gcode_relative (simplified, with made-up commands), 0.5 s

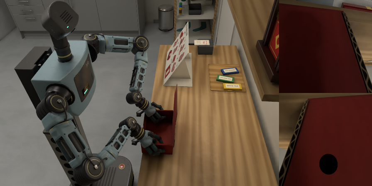R 468 -107 29, 69 -1 -72, 1 100 -1, 2, tips 18 -18 130, 19 1 128, -19 2 130, -19 -17 130. L 457 110 26, 66 10 -74, -13 99 1, 11, tips 18 18 129, 19 -9 125, -19 -10 127, -19 16 128. Base. Camera 549 -808 1033, -17 73 -66, 98 16 -8

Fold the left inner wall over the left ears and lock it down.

T1 G91 G1 X1.5 Y-5.3 Z5.0 A0.1 B0.2 C-0.2 S5.6
T1 M100 (thumb) 0.0 -29.7 13.3
T1 M100 (index) 0.0 32.9 24.2
T1 M100 (middle) 0.0 40.8 37.2
T1 M100 (ring) 0.0 -45.2 32.0
T2 G91 G1 X-0.3 Y0.0 Z14.8 A0.0 B0.3 C0.0 S72.9
T2 M100 (thumb) 1.0 23.4 2.2
T2 M100 (index) 0.0 -42.0 4.5
T2 M100 (middle) 0.0 -26.7 4.2
T2 M100 (ring) 0.0 24.6 1.8
